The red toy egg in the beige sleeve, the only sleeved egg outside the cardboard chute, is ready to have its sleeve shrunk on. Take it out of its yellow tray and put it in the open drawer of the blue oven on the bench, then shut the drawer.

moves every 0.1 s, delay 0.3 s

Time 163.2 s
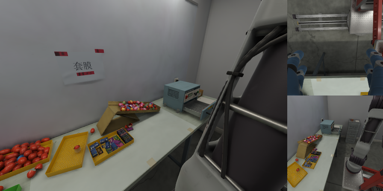C522 R630556311501600501422501438126t518426647i518574647m482574647r482426647e544476276

hold
R495501503500497500500t500504500i500496500m500496500r500504500
R487502508500493500500t500507500i500493500m500493500r500507500
R477504515500487500500t500510500i500491500m500491500r500509500
R468505521500482500500t500510500i500490500m500490500r500510500
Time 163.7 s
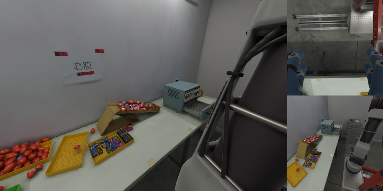C522 R630556311501600501422501438126t518426647i518573647m482573647r482426647e544476276

R460507526500478500500t500508500i500490500m500490500r500510500
R454507530500475500500t500506500i500489500m500489500r500511500
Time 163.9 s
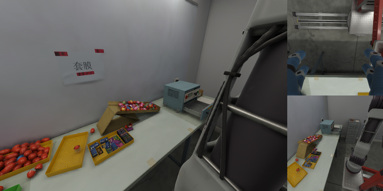C522 R627557313501600501426501433120t518432647i518568647m482568647r482432647e543476276

R451508532500473501500t500505500i500489500m500489500r500511500
R450508532500472501500t500506500i500489500m500489500r500511500
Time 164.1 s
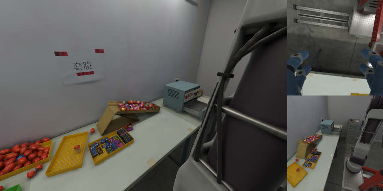C522 R620558317501600500436501423107t518439647i518562647m482562647r482438647e539476275

R450508531500472501500t500507500i500489500m500489500r500511500
R449509530501472501500t500508500i500489500m500489500r500511500
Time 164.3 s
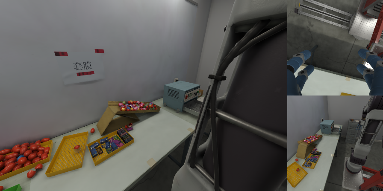C522 R611560323501600500450501413097t518443647i518555647m482555647r482445647e534475274

R449509530501472501500t500508500i500489500m500489500r500511500
R448509529501472501500t500508500i500489500m500489500r500511500
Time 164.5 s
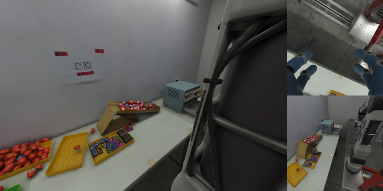C522 R601561330501600500468500405086t518446647i518548647m482548647r482452647e531475272

R447508527500472501500t500508500i500489500m500489500r500511500
R447508525500472501500t500508500i500495500m500495500r500505500
